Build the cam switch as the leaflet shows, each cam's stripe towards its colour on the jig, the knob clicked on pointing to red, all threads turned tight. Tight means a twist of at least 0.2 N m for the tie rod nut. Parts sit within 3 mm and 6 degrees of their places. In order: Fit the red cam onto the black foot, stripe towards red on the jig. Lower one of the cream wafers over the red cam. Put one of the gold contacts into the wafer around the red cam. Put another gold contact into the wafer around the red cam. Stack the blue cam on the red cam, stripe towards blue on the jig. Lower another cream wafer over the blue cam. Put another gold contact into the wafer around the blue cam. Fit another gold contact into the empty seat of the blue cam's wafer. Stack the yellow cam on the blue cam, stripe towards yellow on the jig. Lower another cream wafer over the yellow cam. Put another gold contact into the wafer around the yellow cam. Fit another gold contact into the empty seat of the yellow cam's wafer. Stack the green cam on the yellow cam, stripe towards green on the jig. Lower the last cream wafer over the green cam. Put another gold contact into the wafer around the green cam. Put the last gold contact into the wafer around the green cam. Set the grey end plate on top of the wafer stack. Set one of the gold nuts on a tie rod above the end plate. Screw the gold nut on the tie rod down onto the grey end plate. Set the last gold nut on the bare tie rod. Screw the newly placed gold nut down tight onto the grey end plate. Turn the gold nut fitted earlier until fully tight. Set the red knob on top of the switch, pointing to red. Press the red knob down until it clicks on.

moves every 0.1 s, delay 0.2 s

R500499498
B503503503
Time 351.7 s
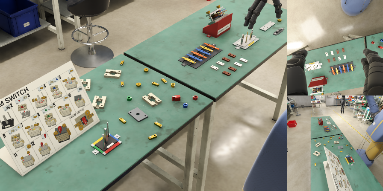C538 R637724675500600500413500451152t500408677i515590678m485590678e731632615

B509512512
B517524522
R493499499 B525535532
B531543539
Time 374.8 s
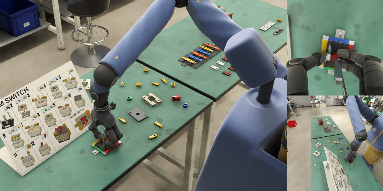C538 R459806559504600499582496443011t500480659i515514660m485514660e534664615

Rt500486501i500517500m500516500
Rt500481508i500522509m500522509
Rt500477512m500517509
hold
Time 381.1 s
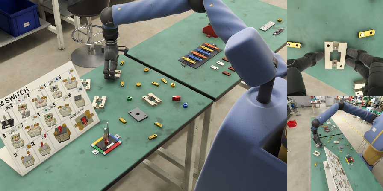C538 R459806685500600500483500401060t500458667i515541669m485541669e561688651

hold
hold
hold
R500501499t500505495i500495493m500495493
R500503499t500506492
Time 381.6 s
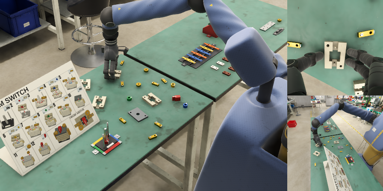C538 R459806685500600500483500401060t500458668i515541669m485541669e561688651

R501503498i500495492m500495492
Rt500502501i500500501m500500501
Rt500502505i500498502m500498502
R500497499t500506504i500495502m500495502
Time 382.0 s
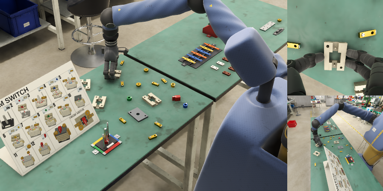C538 R459807685500600500483500401053t500461661i515536662m485537662e561688651

R500494498t500507501i500493499m500493499
R500487497t500508498i500493496m500493496
R500471492500498500500t500509495m500493496
R500458483500496500500
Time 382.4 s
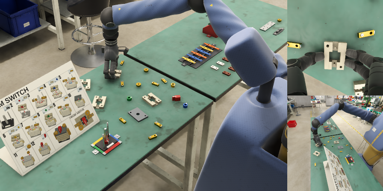C538 R459806685500600500483500401052t500462667i515536664m485536665e561688651

R501451469500492500500i500495498m500495498
R501452456500489500500e505466487
R500460445500486500500
R500472439499485499500
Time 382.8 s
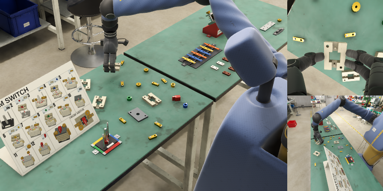C538 R459788676499600500492500400051t500462664i515535662m485535663e564678649

R500485437499485499500
R500494437499485499500
R501499437499486499500e495491491
R501499436499486500500
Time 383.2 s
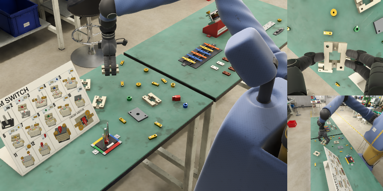C538 R459778651499600501513501401051t500462664i515535662m485536663e567666644

R500498436499486500500
R500499437499486500500
R500500437499487500500e486495487
R501499437499487499500
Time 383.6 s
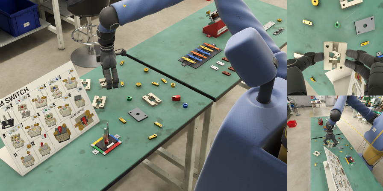C538 R459778624499600500534501406051t500462664i515535662m485536663e565661640

R501498436499487499500
R501499438500487500500
R500499438500487500500e481495482
R501498437499487500500e480495480
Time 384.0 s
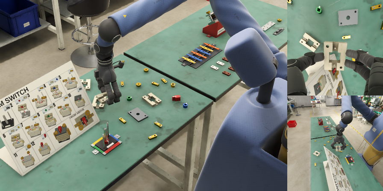C538 R460778597500600500552500414051t500462664i515535662m485536663e559658633

R501499439499488500500e480497480
R501500443499489500500e479499480
R500503454499491500500
R500506466499493500500
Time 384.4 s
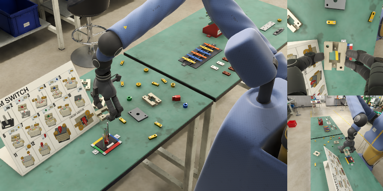C538 R460779571500600501567501425051t500462664i515535662m485536663e551654624

R501510481
R500510491499498500500
hold
hold
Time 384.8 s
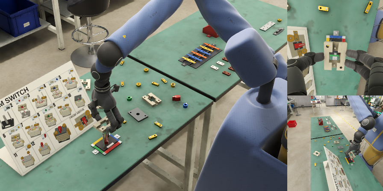C538 R460782559500600500573500431051t500462664i515535662m485536663e544655618

hold
hold
R500499499
hold
R500500500
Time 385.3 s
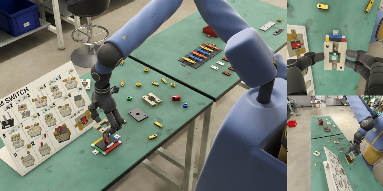C538 R460783559500600499573500432051t500462664i515535662m485536663e544656619

hold
hold
Rt500509496i500495499m500495499
hold
hold
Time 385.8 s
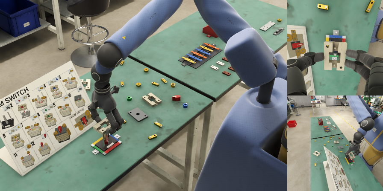C538 R460783559500600499573500432051t500462664i515535662m485536663e544657619

R500500498
R500501497500500499500
R500502497
R500504498
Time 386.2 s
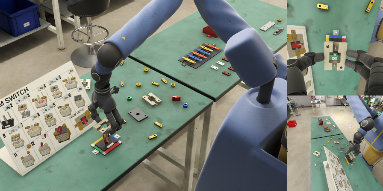C538 R460784559500600499573500432051t500463663i515536663m485536663e544657619

R500505499
R500505499
R500504498
hold
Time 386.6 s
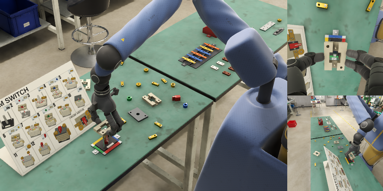C538 R459786559501600499573499432051t500463663i515536663m485536663e542658619

R500500499
hold
hold
R500504499
R500510498
